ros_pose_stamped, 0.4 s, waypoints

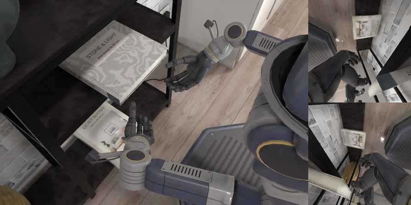R 403 -48 530, 56 83 0, -2 1 -100, 62, tips 18 8 125, 21 85 125, 4 85 125, -12 85 122, -27 87 109. L 401 133 530, 59 -81 -1, 1 0 100, 61, tips 19 -9 125, 21 -85 125, 4 -84 126, -13 -85 122, -27 -87 109. Camera 131 413 1189, 32 -44 -84, -81 -59 0
right_pose: {position: {x: 0.4031, y: -0.0480, z: 0.5296}, orientation: {x: -0.676, y: 0.214, z: -0.202, w: 0.676}}
right_gripper: {position: 0.0620}
right_thumb: {thumb_x: 0.0183, thumb_y: 0.0082, thumb_z: 0.1246}
right_index: {index_x: 0.0212, index_y: 0.0852, index_z: 0.1254}
right_middle: {middle_x: 0.0041, middle_y: 0.0853, middle_z: 0.1250}
right_ring: {ring_x: -0.0122, ring_y: 0.0849, ring_z: 0.1216}
right_little: {little_x: -0.0271, little_y: 0.0871, little_z: 0.1089}
left_pose: {position: {x: 0.4011, y: 0.1329, z: 0.5295}, orientation: {x: 0.673, y: 0.223, z: 0.215, w: 0.672}}
left_gripper: {position: 0.0606}
left_thumb: {thumb_x: 0.0191, thumb_y: -0.0089, thumb_z: 0.1250}
left_index: {index_x: 0.0210, index_y: -0.0847, index_z: 0.1254}
left_middle: {middle_x: 0.0037, middle_y: -0.0844, middle_z: 0.1255}
left_ring: {ring_x: -0.0127, ring_y: -0.0853, ring_z: 0.1216}
left_little: {little_x: -0.0274, little_y: -0.0869, little_z: 0.1092}

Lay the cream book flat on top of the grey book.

right_pose: {position: {x: 0.4042, y: -0.0185, z: 0.4466}, orientation: {x: -0.687, y: 0.232, z: -0.167, w: 0.669}}
right_gripper: {position: 0.0515}
right_thumb: {thumb_x: 0.0153, thumb_y: 0.0155, thumb_z: 0.1241}
right_index: {index_x: 0.0212, index_y: 0.0795, index_z: 0.1254}
right_middle: {middle_x: 0.0041, middle_y: 0.0814, middle_z: 0.1250}
right_ring: {ring_x: -0.0122, ring_y: 0.0820, ring_z: 0.1216}
right_little: {little_x: -0.0270, little_y: 0.0833, little_z: 0.1090}
left_pose: {position: {x: 0.4020, y: 0.1585, z: 0.4464}, orientation: {x: 0.674, y: 0.274, z: 0.215, w: 0.651}}
left_gripper: {position: 0.0392}
left_thumb: {thumb_x: 0.0154, thumb_y: -0.0195, thumb_z: 0.1242}
left_index: {index_x: 0.0210, index_y: -0.0766, index_z: 0.1254}
left_middle: {middle_x: 0.0037, middle_y: -0.0791, middle_z: 0.1251}
left_ring: {ring_x: -0.0127, ring_y: -0.0815, ring_z: 0.1216}
left_little: {little_x: -0.0273, little_y: -0.0830, little_z: 0.1093}
